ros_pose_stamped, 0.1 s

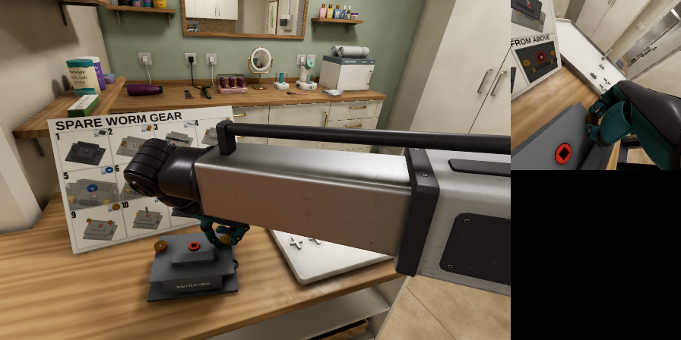R 347 545 909, 0 0 -100, 47 -88 0, 19, tips 14 29 122, 24 64 123, 5 62 123, -8 29 64, -17 31 56. Base. Camera -37 476 1297, 87 3 -50, 6 -100 4
pose: {position: {x: 0.3475, y: 0.5446, z: 0.9085}, orientation: {x: 0.970, y: 0.242, z: 0.001, w: 0.001}}
gripper: {position: 0.0192}
thumb: {thumb_x: 0.0142, thumb_y: 0.0286, thumb_z: 0.1221}
index: {index_x: 0.0237, index_y: 0.0636, index_z: 0.1230}
middle: {middle_x: 0.0053, middle_y: 0.0620, middle_z: 0.1234}
ring: {ring_x: -0.0082, ring_y: 0.0286, ring_z: 0.0641}
little: {little_x: -0.0174, little_y: 0.0312, little_z: 0.0562}
base: {forward: 0.0000, left: 0.0000, turn_left: 0.000}

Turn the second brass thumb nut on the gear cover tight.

pose: {position: {x: 0.3485, y: 0.5443, z: 0.9090}, orientation: {x: 0.917, y: 0.399, z: 0.001, w: 0.001}}
gripper: {position: 0.0204}
thumb: {thumb_x: 0.0144, thumb_y: 0.0284, thumb_z: 0.1220}
index: {index_x: 0.0237, index_y: 0.0646, index_z: 0.1230}
middle: {middle_x: 0.0053, middle_y: 0.0630, middle_z: 0.1234}
ring: {ring_x: -0.0082, ring_y: 0.0286, ring_z: 0.0631}
little: {little_x: -0.0164, little_y: 0.0312, little_z: 0.0562}
